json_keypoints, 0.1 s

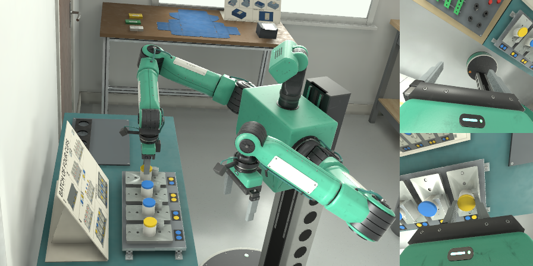R 505 -171 90, 0 -1 -100, -33 -94 1, 42. L 473 380 337, 0 0 -100, 0 -100 0, 110. Camera 1174 1302 1228, -44 -74 -51, -89 45 12
{"right": {"points": [505.2, -170.3, 210.2, 514.8, -142.4, 89.9, 494.4, -200.5, 90.5]}, "left": {"points": [473.3, 380.3, 456.6, 473.3, 315.4, 336.6, 473.2, 445.4, 336.6]}}

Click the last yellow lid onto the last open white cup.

{"right": {"points": [506.4, -170.5, 209.0, 517.9, -135.5, 89.0, 493.5, -205.0, 89.0]}, "left": {"points": [475.3, 380.4, 456.0, 475.1, 315.4, 336.1, 474.9, 445.4, 336.0]}}
